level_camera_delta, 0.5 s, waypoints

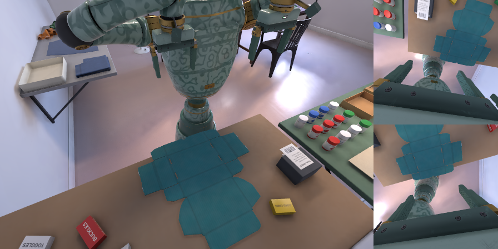R -42 279 515, 0 100 0, -92 0 -39, 110. L 258 249 559, 0 100 0, -92 0 -39, 110. Base. Camera 723, -2 72 69, 100 2 0

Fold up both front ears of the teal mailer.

R500500500 L500500500 B505384501
